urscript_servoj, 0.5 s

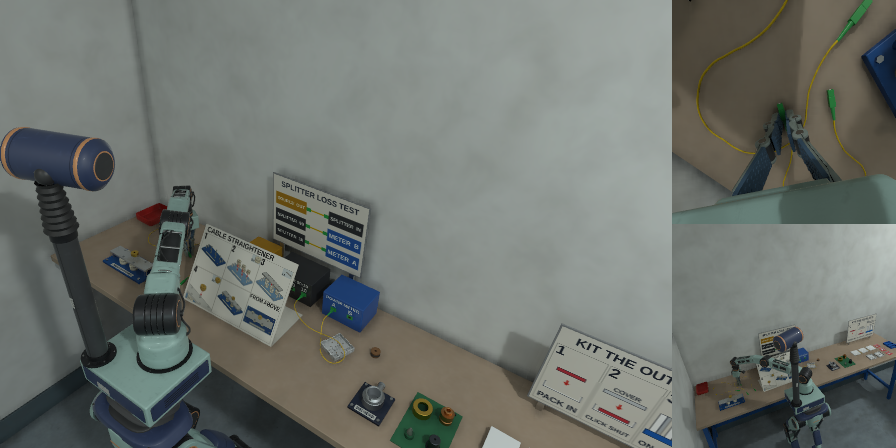R joints -40 76 11 32 -11 73 -17, 543 479 821, 0 1 -100, -89 45 1, 9. Torso joints 343. Base. Camera -498 -798 1977, 74 41 -53, 52 -85 8
servoj([-0.6965, 1.3248, 0.1937, 0.5567, -0.1897, 1.2680, -0.3039])
rq_move(239)
set_torso([0.343])
set_base([0.000, 0.000, 0.0000])

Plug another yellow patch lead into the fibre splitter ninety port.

servoj([-0.6761, 1.2135, 0.1991, 0.6450, -0.1870, 1.2898, -0.3244])
rq_move(255)
set_base([0.000, 0.000, 0.0001])
